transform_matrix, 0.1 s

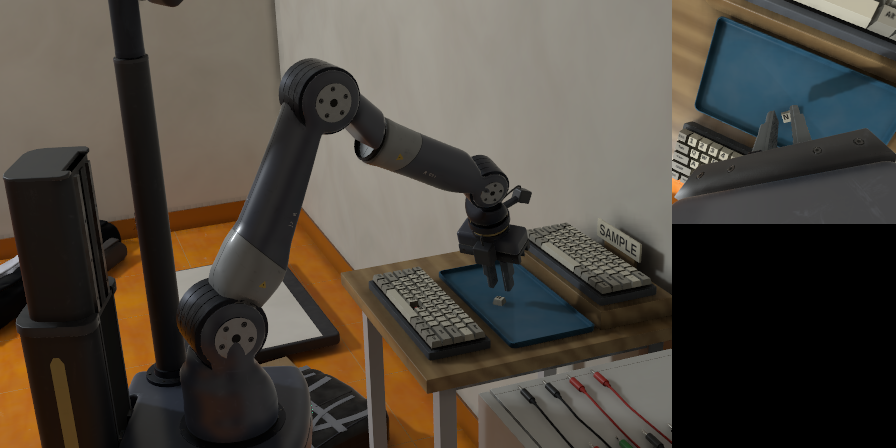R 509 278 45, 17 29 -94, 85 -53 -1, 20. Camera 300 -1347 816, -4 93 -37, 100 2 -6
matrix: 0.505 0.845 0.173 0.509 0.794 -0.534 0.289 0.278 0.337 -0.009 -0.942 0.045; gripper: 0.020

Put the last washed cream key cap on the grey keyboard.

matrix: 0.497 0.850 0.174 0.510 0.798 -0.526 0.295 0.278 0.342 -0.007 -0.940 0.031
